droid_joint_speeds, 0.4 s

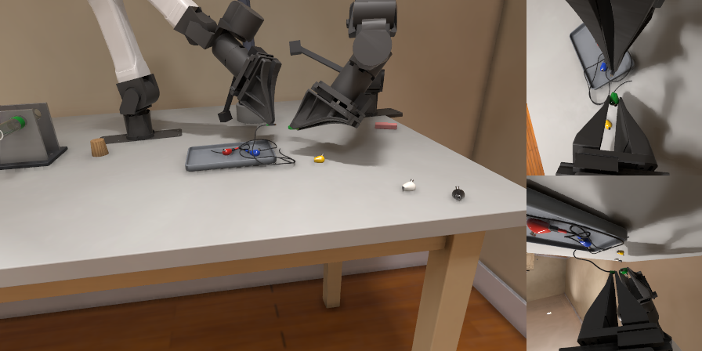R joints 66 -12 146 -7 119 7, 271 -24 868, 74 44 -52, -60 78 -19, 5. L joints 28 13 116 36 57 73, 305 24 863, -7 -58 -81, -67 63 -40, 15. Camera 945 -182 1047, -90 19 -40, 22 97 -4

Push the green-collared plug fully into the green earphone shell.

[0.02, 0.07, 0.00, -0.11, -0.01, -0.04, 1.00, 0.05, -0.03, 0.07, -0.11, 0.00, 0.08, 0.93]
